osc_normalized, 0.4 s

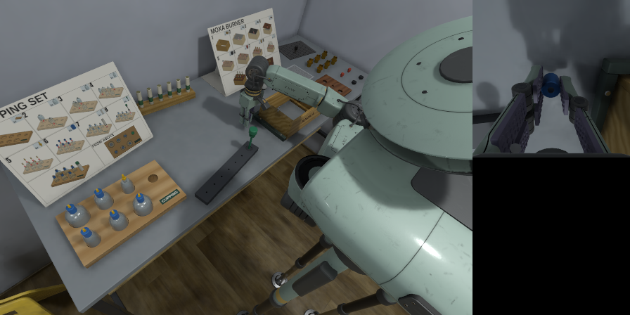R 647 -221 866, 0 0 -100, 5 -100 0, 19. Base. Camera 164 408 1610, 39 -48 -79, -68 -73 11

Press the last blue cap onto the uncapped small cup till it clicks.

[0.018, 0.489, 0.240, 0.000, 0.000, 0.000, 0.72, 0.000, 0.000, 0.000]
